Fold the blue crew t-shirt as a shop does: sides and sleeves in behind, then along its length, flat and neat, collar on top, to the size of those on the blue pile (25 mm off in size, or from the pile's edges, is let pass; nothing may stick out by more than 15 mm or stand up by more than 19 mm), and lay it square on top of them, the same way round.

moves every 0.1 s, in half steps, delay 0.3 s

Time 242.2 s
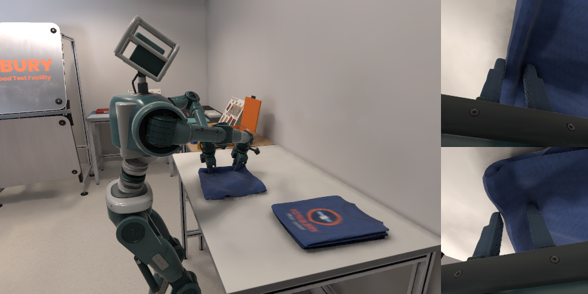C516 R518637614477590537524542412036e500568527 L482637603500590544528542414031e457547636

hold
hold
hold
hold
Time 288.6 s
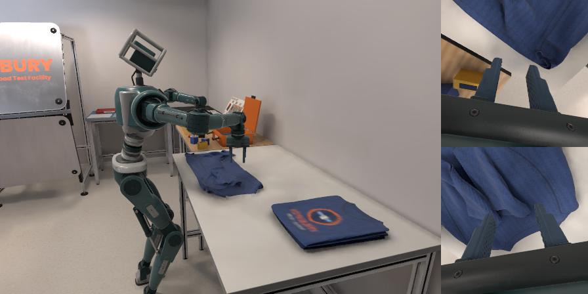C516 R519616576500600500600500500051e476553514 L464611694500600500416500445034e409552745

R487526494500472500500e493500492 L465520483500528500500
R489524497502474499500e494500494 L466518485500526500500
R493512500500484500500e499496498 L479512491500516500500
R497504499e499498498
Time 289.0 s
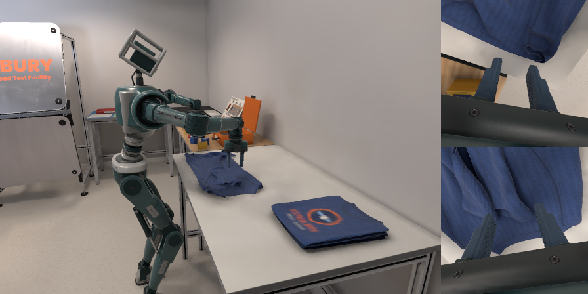C516 R516622574500600500598500519051e475554513 L458614691501600500408500462034e407554745

hold
R500502500500500500500
R500502500500500500495
R500506500
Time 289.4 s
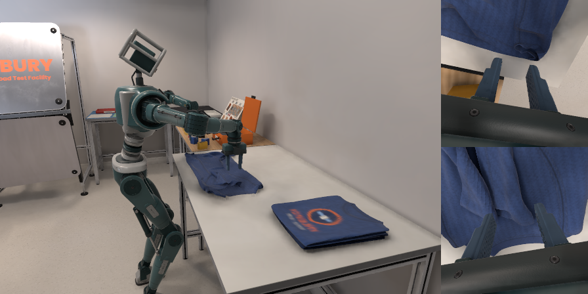C516 R515624574500600500596500528051e475554512 L454616689501600500404501471034e405555746

R502514499 L500500500
R503520498
R503524498
R502528499
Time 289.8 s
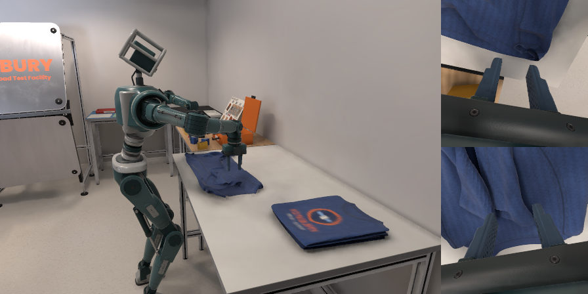C516 R515625574500600500596500528046e475554512 L454617689501600500404501471034e405555746

R502530499
R504530500
R503530498
R503528498
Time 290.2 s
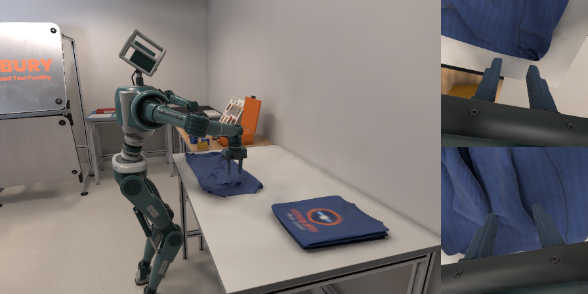C516 R516631574500600500596500529046e475556513 L454617689501600500404501471034e405555746

R503526498
R502522499
R502516499
R502510499
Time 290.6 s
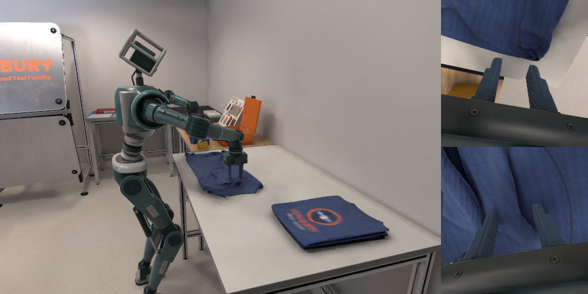C516 R517637574500600500596500528046e476558514 L454617689501600500404501471034e405555746

hold
hold
hold
R500498500500500500460
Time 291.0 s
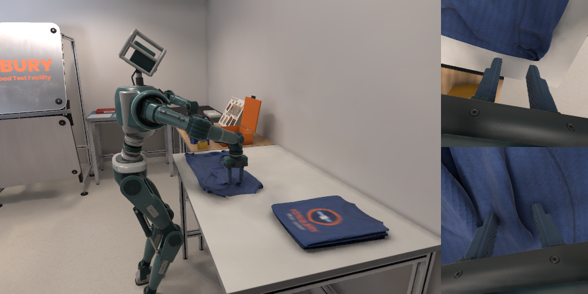C516 R517640573500600500596500529046e477559515 L454617689501600500404501471034e405555746

R500500500500500500460
R500500500500500500460
R500500500500500500466
hold
hold
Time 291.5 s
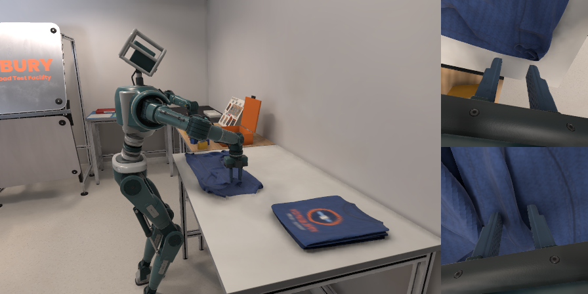C516 R517640573500600500596500529030e477559515 L454617689501600500404501471034e405555746

hold
hold
hold
hold
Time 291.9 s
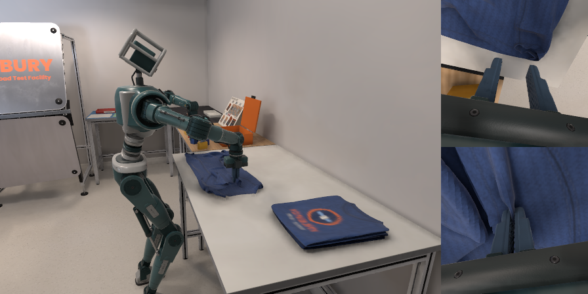C516 R517640573500600500596500529004e477559515 L454617689501600500404501471034e405555746

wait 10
R502490503
R505478504
R507470505
R509464504
R512460505
R510458506
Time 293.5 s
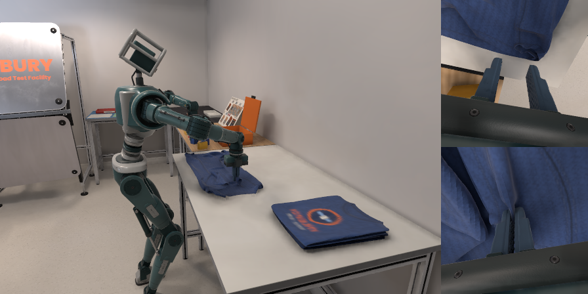C516 R518637574500600500596500529004e477558515 L454617689501600500404501471034e405555746

R511458507
R510462506
R509468504
R506476503
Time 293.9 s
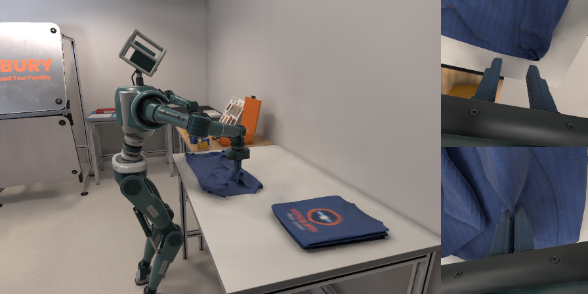C516 R520629575500600500596500528004e477556515 L454617689501600500404501471034e405555746

R504486502
hold
hold
hold
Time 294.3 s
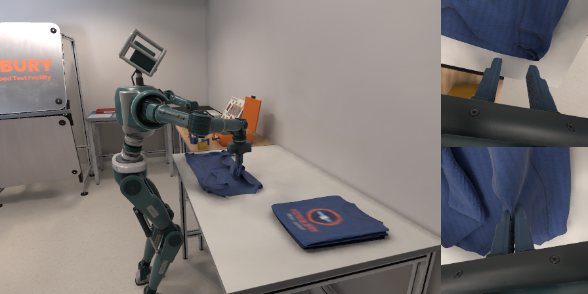C516 R522622576500600500596500528004e478554516 L454617689501600500404501471034e405555746

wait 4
R516480507
R533462513501500497500e517482518
R540460516e520480523
R540466516501500497500e517490520
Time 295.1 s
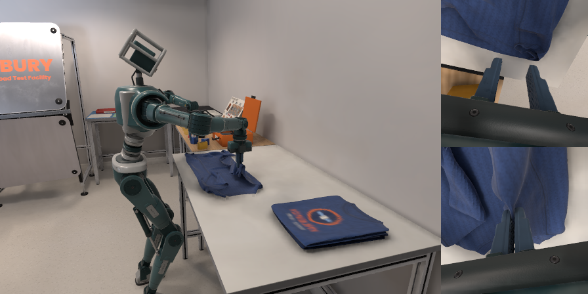C516 R522621576500600500596500528004e478554516 L454617689501600500404501471034e405555746

R541472515501500497500
R541480515501500495500
R543486514
R543494514501498495500
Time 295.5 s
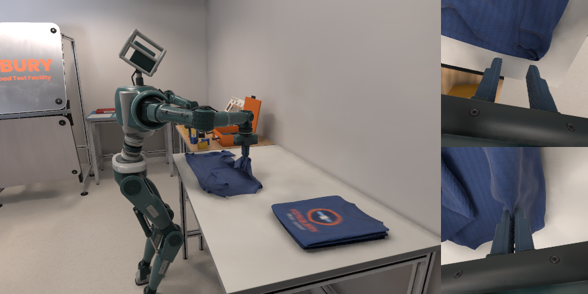C516 R532612580502600501596498528004e483551521 L454616689501600500404501471034e405555746

R545502513
R546510512501500495500
R549518513501500495500
R550526515501500495500
